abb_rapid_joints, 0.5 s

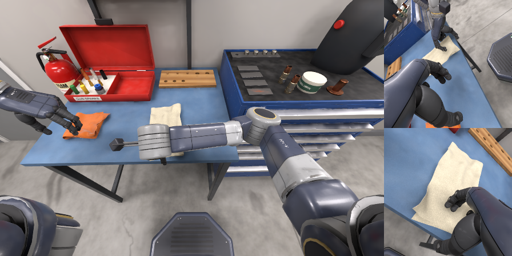R joints -7 73 -80 103 43 -107 94, 360 101 869, -10 -1 -100, 99 6 -10, 65, tips 15 7 124, 23 87 125, 6 87 125, -9 41 66, -21 39 59. L joints 86 91 -69 83 127 -105 -76, 363 392 1000, 0 0 -100, -8 100 0, 65, tips 15 -7 124, 24 -86 125, 7 -87 125, -10 -41 66, -21 -39 59. Torso joints 485. Base. Head 0 52. Camera 108 2 1340, 61 0 -79, 0 -100 0
T_ROB_R: MoveAbsJ [-6.7,73.1,-80.2,102.6,42.8,-107.4,93.8], vmax, fine, tool0;
T_ROB_R: g_MoveTo 65.4;
T_ROB_R: Set_thumb [14.7,6.5,124.4];
T_ROB_R: Set_index [23.4,86.7,125.1];
T_ROB_R: Set_middle [6.3,87.2,125.3];
T_ROB_R: Set_ring [-9.5,40.7,65.8];
T_ROB_R: Set_little [-21.0,39.5,59.2];
T_ROB_L: MoveAbsJ [85.6,90.8,-69.4,82.9,126.7,-105.0,-75.9], vmax, fine, tool0;
T_ROB_L: g_MoveTo 65.0;
T_ROB_L: Set_thumb [14.8,-6.6,124.3];
T_ROB_L: Set_index [23.5,-86.3,125.5];
T_ROB_L: Set_middle [6.6,-87.0,125.0];
T_ROB_L: Set_ring [-9.7,-40.5,66.3];
T_ROB_L: Set_little [-21.2,-38.8,59.4];
Set_torso [485.5];
Set_base [0.0,0.0,0.0];
Set_head [0.0,51.9];

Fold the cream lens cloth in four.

T_ROB_R: MoveAbsJ [-7.7,72.1,-80.1,105.2,42.9,-109.9,96.3], vmax, fine, tool0;
T_ROB_R: g_MoveTo 65.1;
T_ROB_R: Set_thumb [14.8,6.4,124.4];
T_ROB_R: Set_index [23.4,86.8,125.1];
T_ROB_R: Set_middle [6.2,86.5,125.6];
T_ROB_R: Set_ring [-9.5,40.7,65.2];
T_ROB_R: Set_little [-20.8,39.5,59.3];
T_ROB_L: g_MoveTo 64.5;
T_ROB_L: Set_thumb [15.0,-7.4,125.0];
T_ROB_L: Set_index [23.5,-86.0,125.5];
T_ROB_L: Set_middle [6.6,-86.2,125.7];
T_ROB_L: Set_ring [-9.7,-40.6,66.4];
T_ROB_L: Set_little [-20.9,-38.7,59.3];
